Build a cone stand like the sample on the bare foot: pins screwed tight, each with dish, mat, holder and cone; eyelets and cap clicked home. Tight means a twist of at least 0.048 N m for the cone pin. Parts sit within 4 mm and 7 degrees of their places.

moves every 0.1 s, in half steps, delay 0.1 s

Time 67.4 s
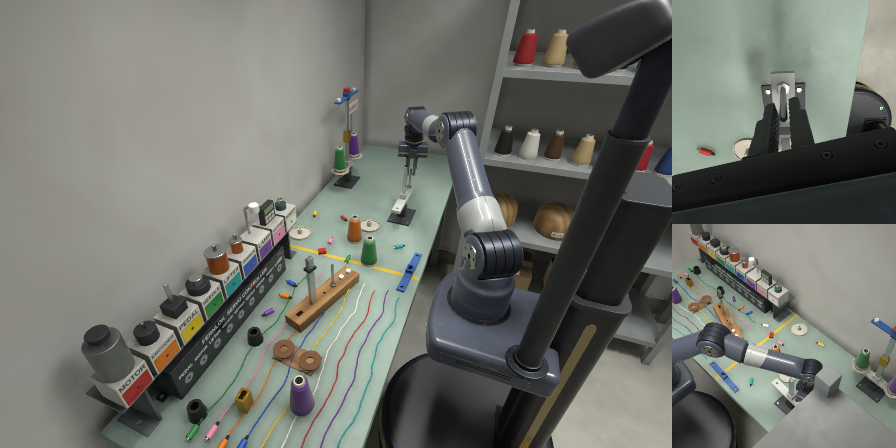C534 R569667583500600500599500489014e581591501

hold
hold
hold
R501498498500526500500
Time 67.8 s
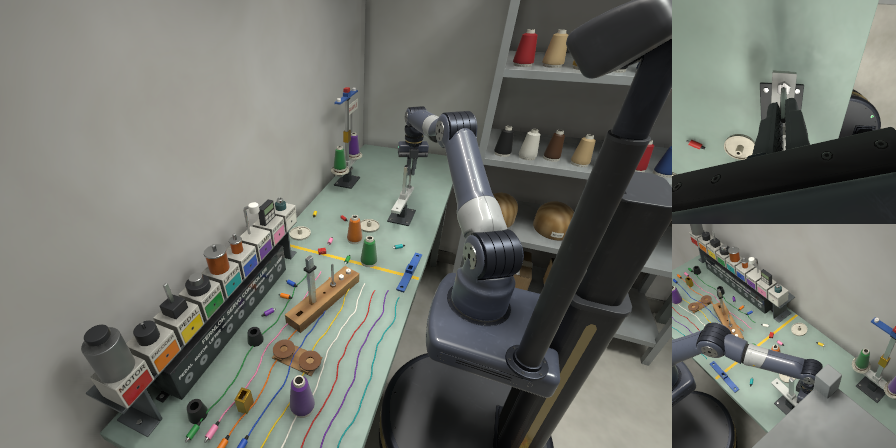C534 R569667582500600500600500494007e581591501

R501498498500570500500
R501498498503600499500
R501498498503610499500
R501498498501612498500
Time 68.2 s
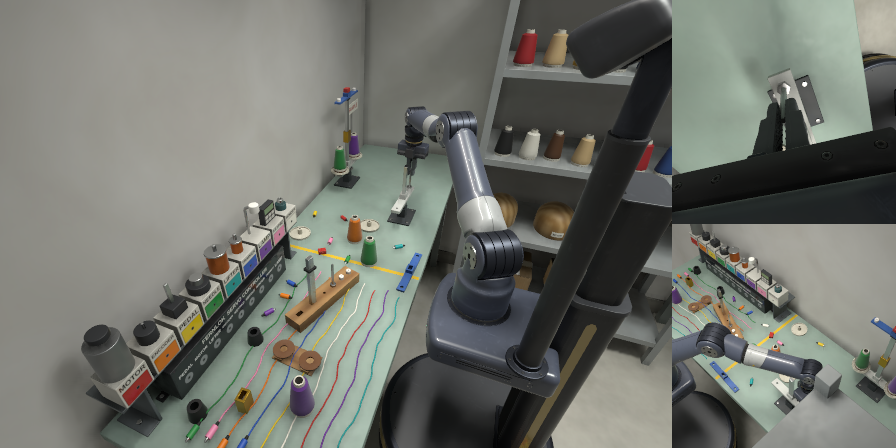C534 R569667582500600500582500443007e581591501

R501500498500612500500
R498500499502610501500
R499498497502612501500
R499500497500610500500
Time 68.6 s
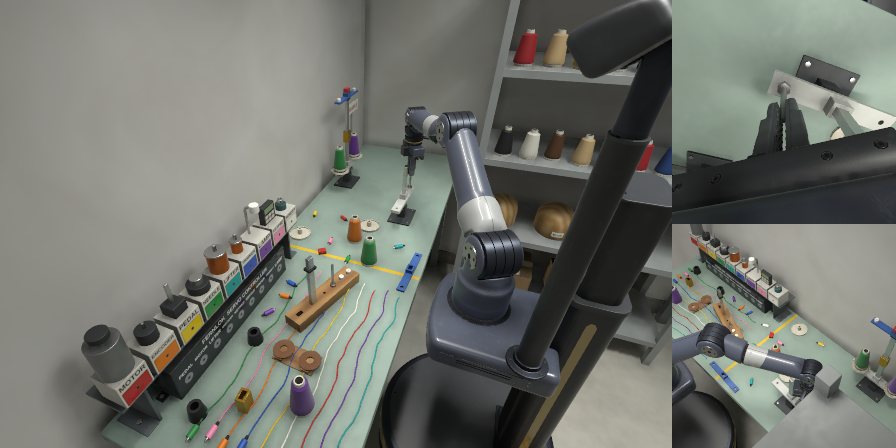C534 R569667583500600500512500401007e581591501

R501500498500612500500
R501500498500610500500
R501500498500610500500
R499500497500610500500
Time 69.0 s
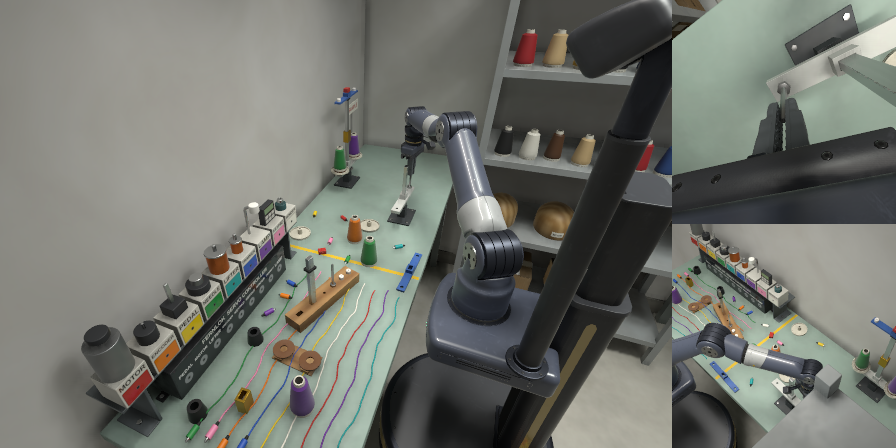C534 R569667583500600500435500424007e581591501

R499500497503610499500
R500500496503612499500
R499500497502610501500
R499502497500612500500
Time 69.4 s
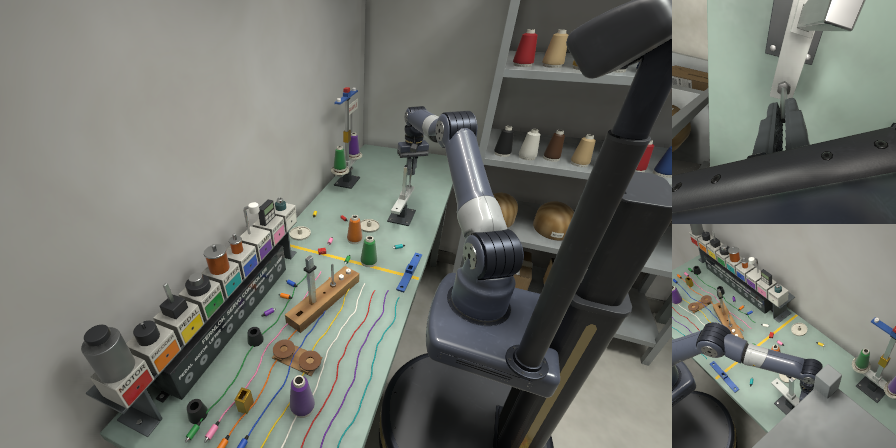C534 R569667583500600500400500498007e581591501

R499502497500610500500
R500500496502612501500
R500500496502612501500
R499502497500612500500
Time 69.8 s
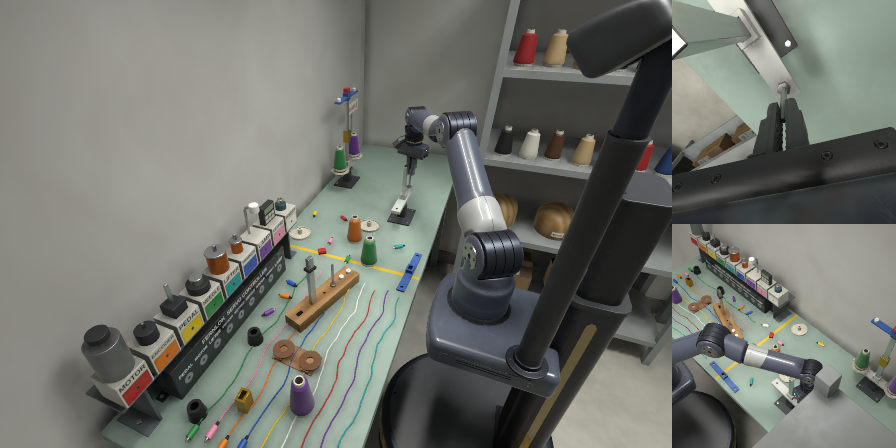C534 R569667583500600500432500573007e581591501

R499502497500608500500
R499500497501610498500
R499500497501614498500
R499500497502612501500
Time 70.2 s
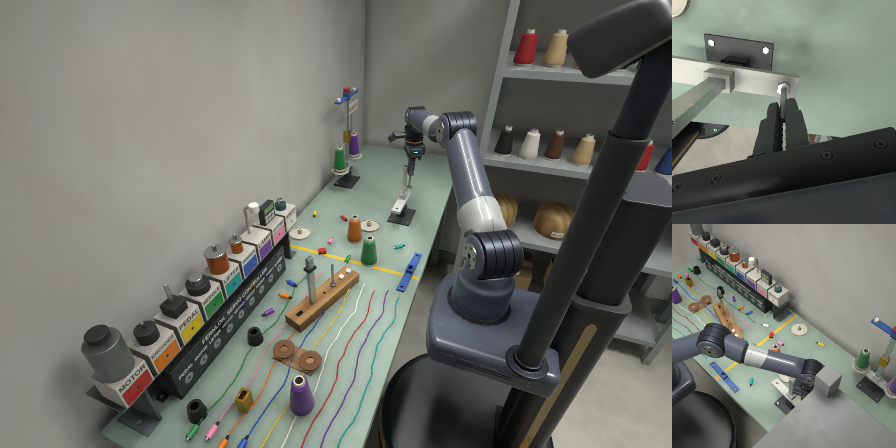C534 R569667583500600499519501598007e581591501

R501500498502610501500
R501500498500610500500
R501500498501612498500
R501498498501586498500
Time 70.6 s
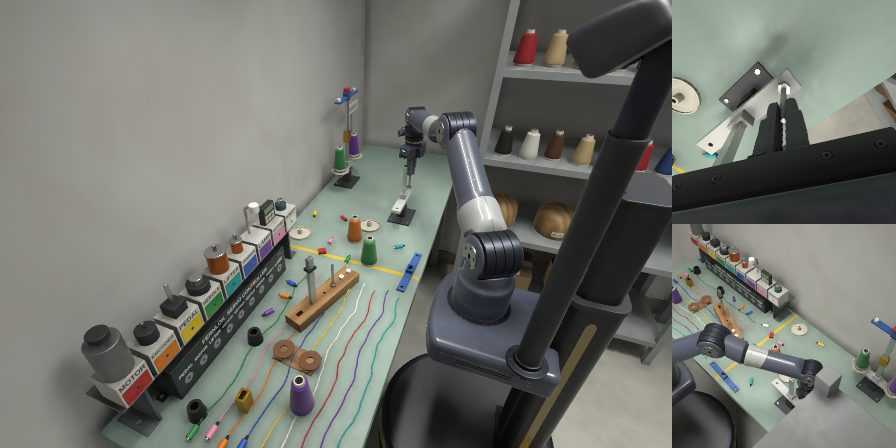C534 R569667583500600499579501561007e581591501

R501498498501542498500
hold
hold
R501498498502500501500
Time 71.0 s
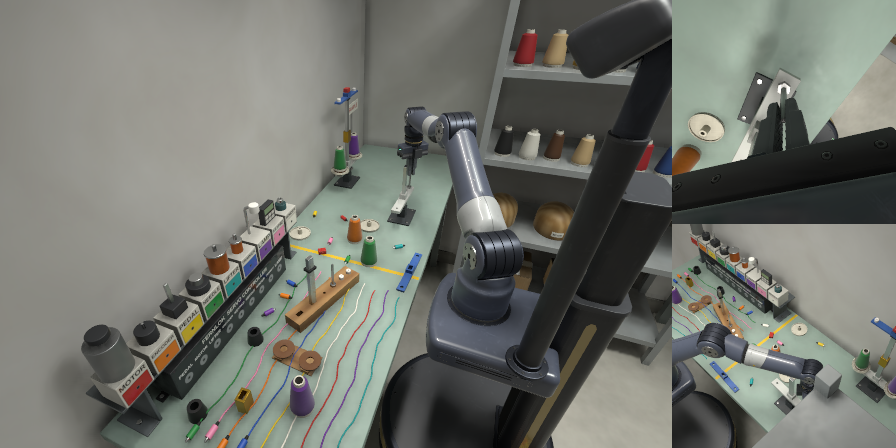C534 R569667583500600499594500535007e581591501

hold
R501500498500500500510
R501500498500500500507
hold
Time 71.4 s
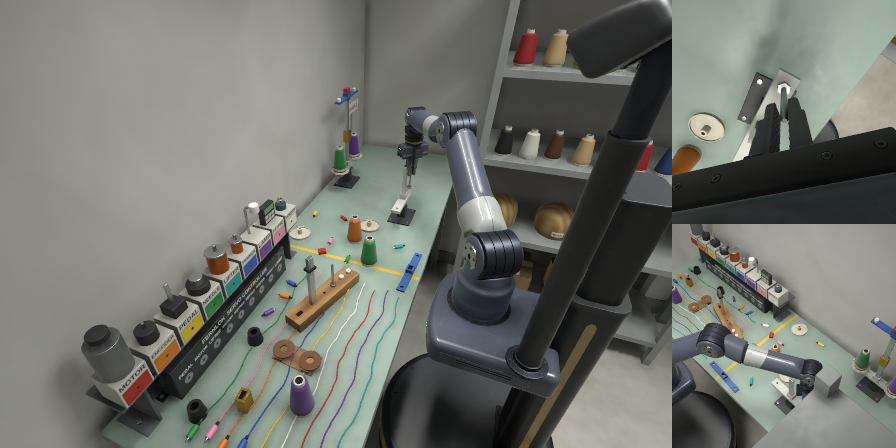C534 R569667582500600499594500535016e581591501

hold
R499498497500474500500
R499498497500430500500
R501498498500400500500
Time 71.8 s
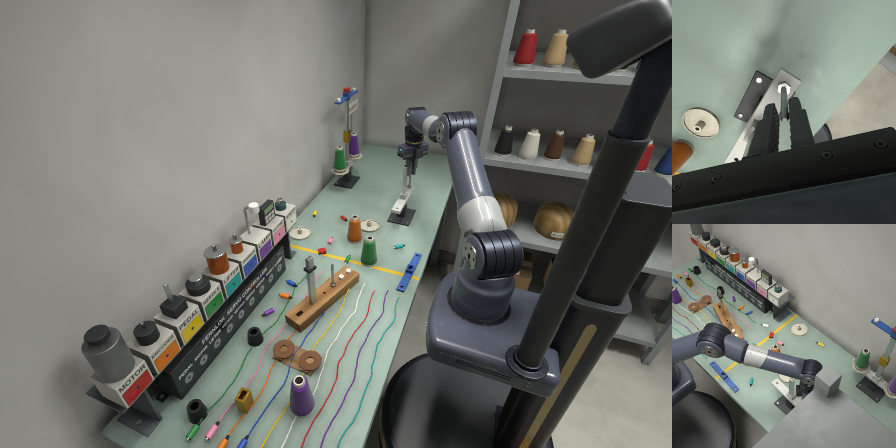C534 R569667582500600500587500549014e581591501

R501498498500390500500
R501498498500388500500
R501498498498390499500
R500498500498388499500
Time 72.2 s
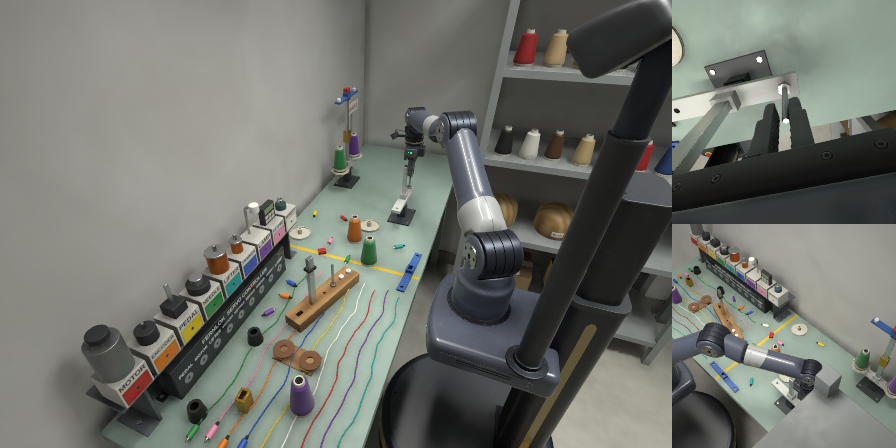C534 R569667582500600500514500599014e581591501

R498498499500388500500
R499498497500388500500
R501498498500388500500
R501500498498388499500
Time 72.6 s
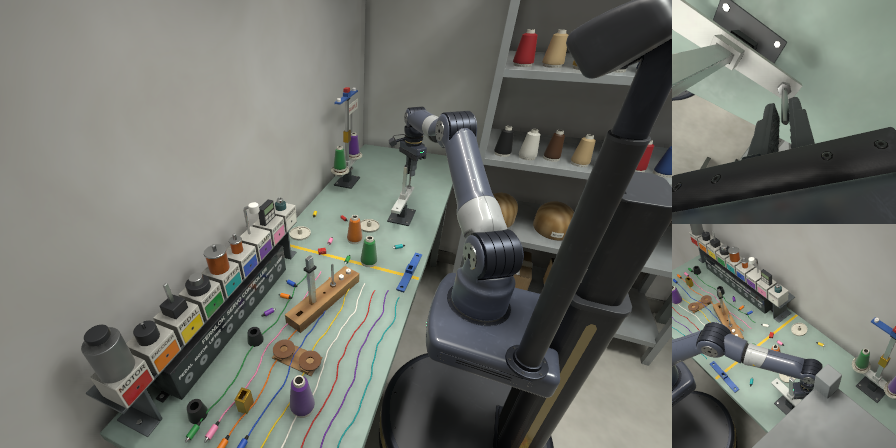C534 R569667582500600500445500583014e581591501

R501498498498388499500
R501498498500388500500
R501498498499388502500
R501498498498390499500
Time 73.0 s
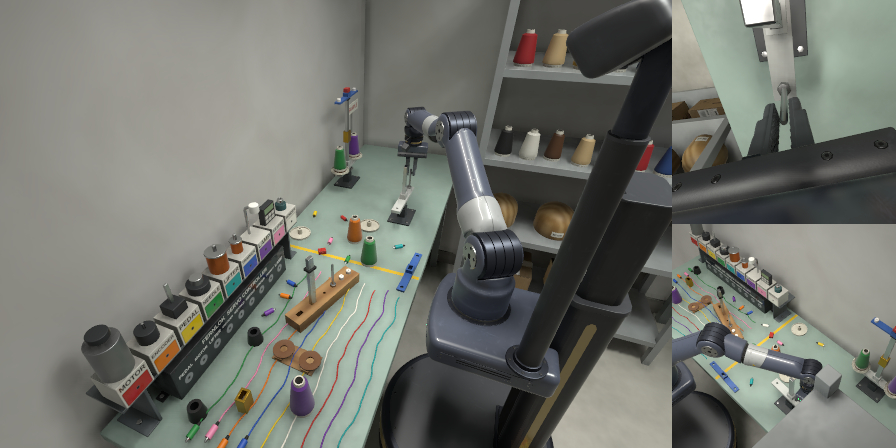C534 R569667583500600500401500514014e581591501

R501500498498390499500
R499498497500390500500
R501498498500388500500
R501498498500390500500
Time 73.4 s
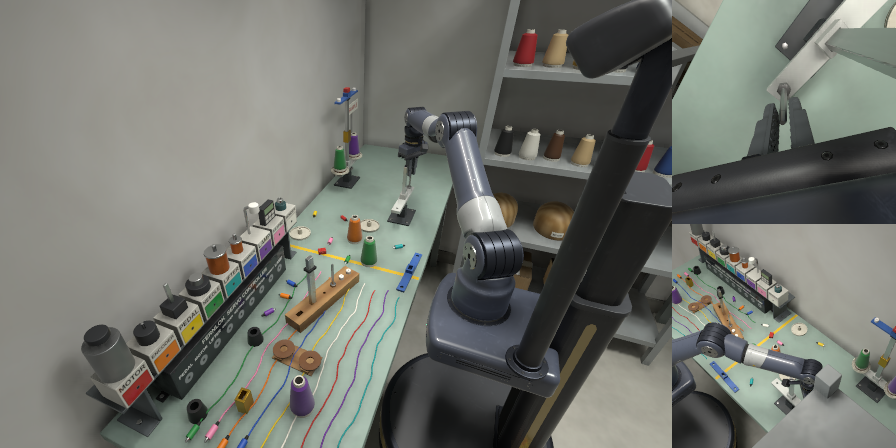C534 R569667583500600500424500435014e581591501

R501500498498390499500
R501498498498390499500
R499498497500388500500
R499498497500388500500
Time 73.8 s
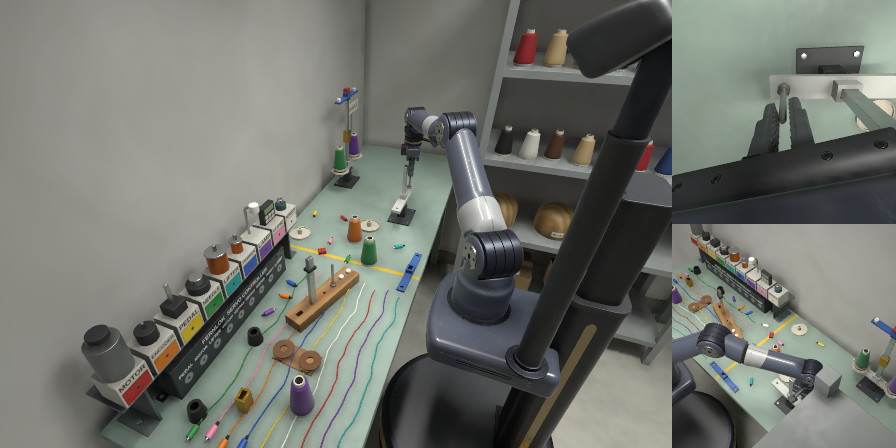C534 R569667582500600500507500400014e581591501

R501498498500390500500
R501498498498388499500
R501498498498390499500
R501498498500390500500
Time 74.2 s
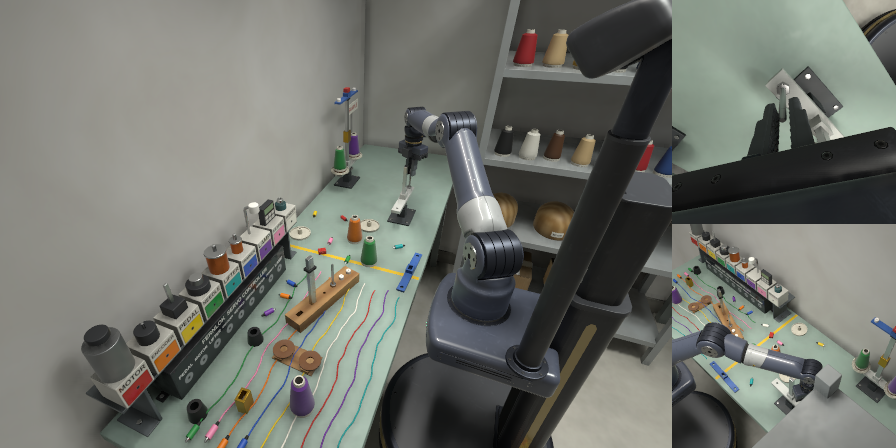C534 R569667582500600500572499431014e581591501

R501498498499390502500
R501498498500412500486
R500500500500458500500
hold
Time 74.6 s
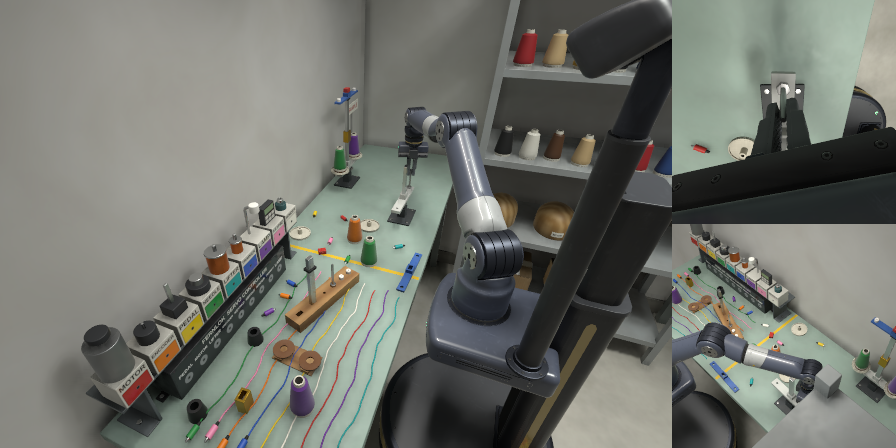C534 R569667582500600500600500492008e581591501

R501498498
R501498498500526500500
R501498498500570500500
R501498498500600500500
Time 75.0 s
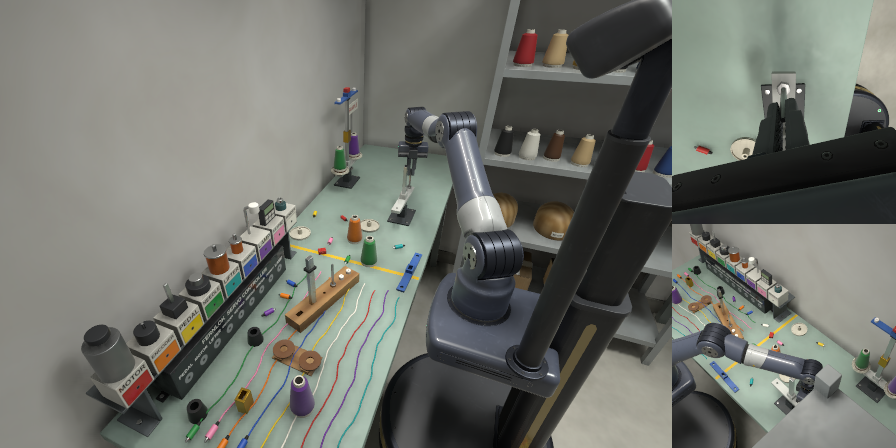C534 R569667583500600499595500470007e581591501

R499498497503610499500
R499498497503612499500
R501498498500612500500
R501500498500610500500
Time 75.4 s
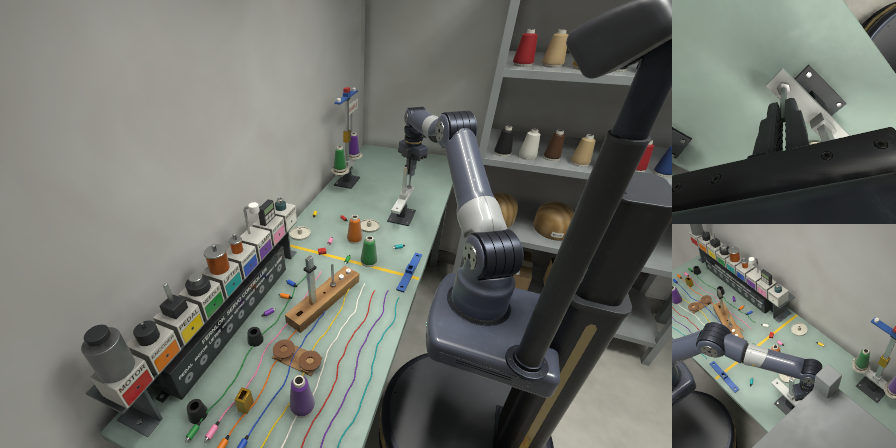C534 R569667582500600500552500415007e581591501

R501500498500612500500
R499498497502610501500
R499500497502612501500
R499500497502612501500
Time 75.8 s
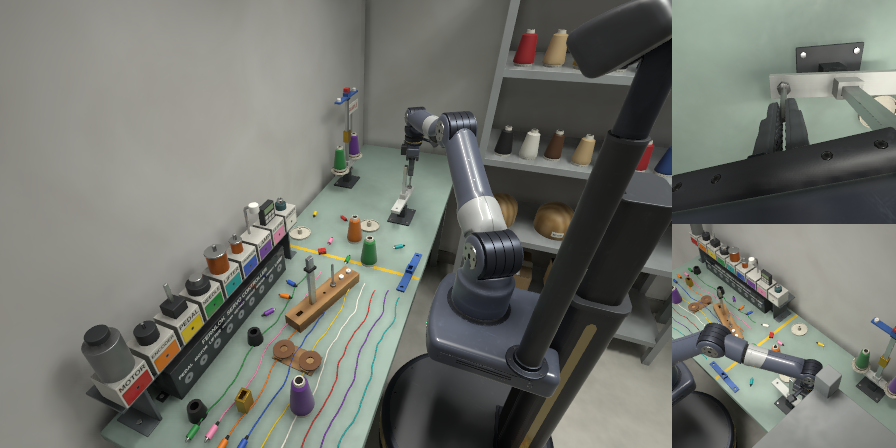C534 R569667583500600500471500404007e581591501

R501500498500612500500
R501500498500612500500
R499500497502610501500
R499500497502612501500
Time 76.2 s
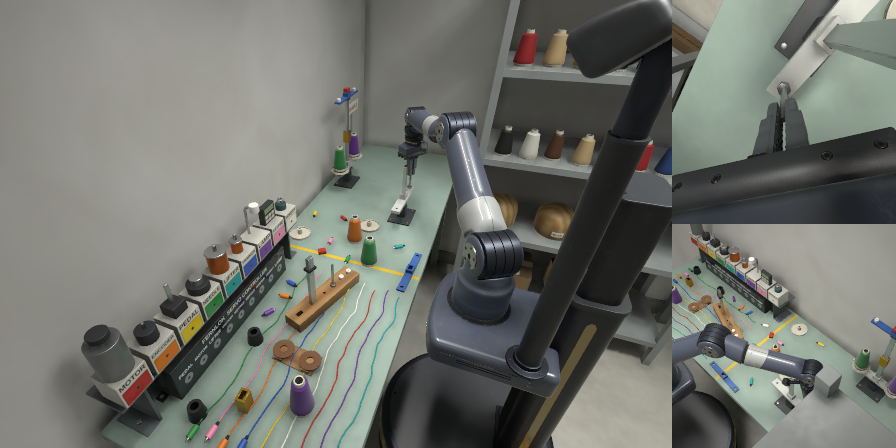C534 R569667583500600499410500457007e581591501

R499502497502612501500
R499502497500614500500
R500502496501612498500
R500502496501608498500
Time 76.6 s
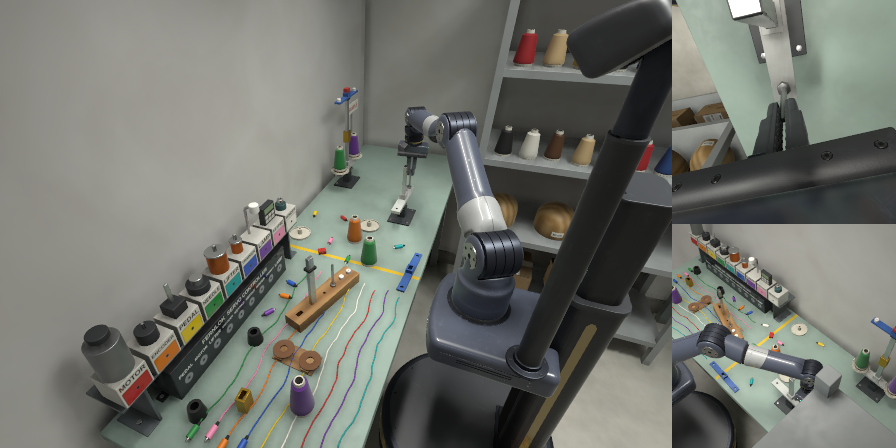C534 R569667583500600499408500539007e581591501

R500502496502610501500
R499502497502610501500
R499502497500612500500
R499502497501610498500
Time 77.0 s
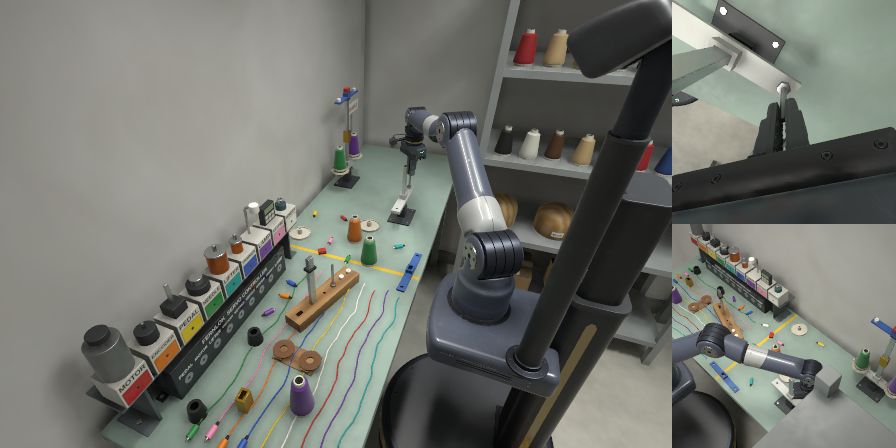C534 R569667583500600500478500597007e581591501

R500500496501610498500
R499500497502612501500
R499500497502610501500
R501500498500610500500
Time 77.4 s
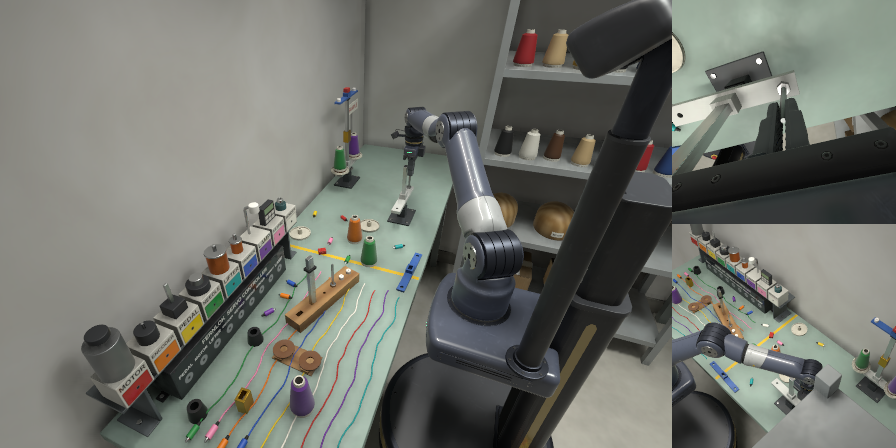C534 R569667583500600500557500582007e581591501

R501500498501610498500
R501500498501588498500
R501500498500544500500
hold
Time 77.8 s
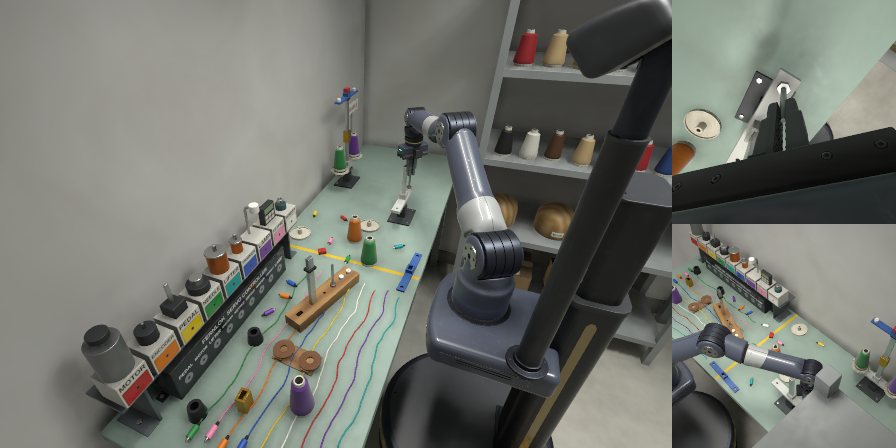C534 R569667582500600500593500537007e581591501

hold
hold
R499498497501500498510
R499498497501500498507
R501498498
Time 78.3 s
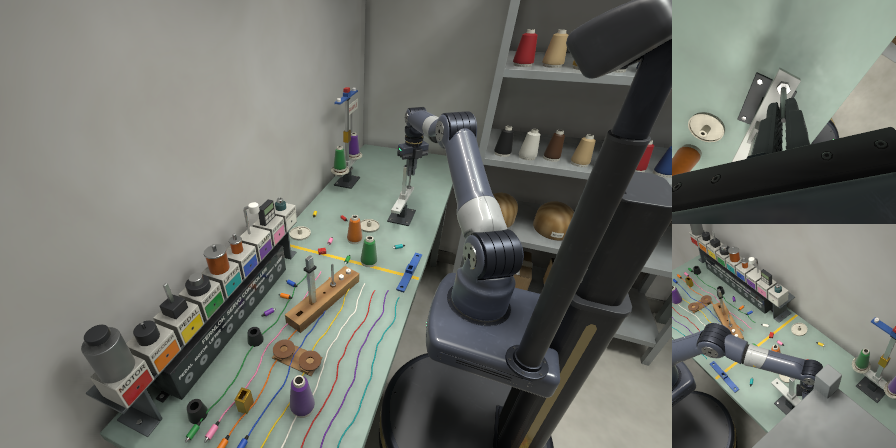C534 R569668582500600499594500535012e581591501

hold
R501498498500478500500
R501498498500440500500
R501498498500414500500
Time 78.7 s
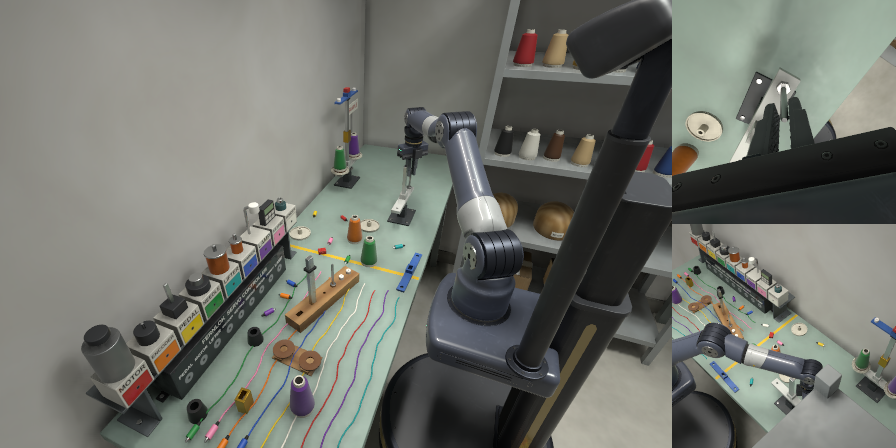C534 R569668582500600499591500541014e581591501

R501498498500406500500
R501498498500406500500
R501498498499406502500
R499498497499428502486
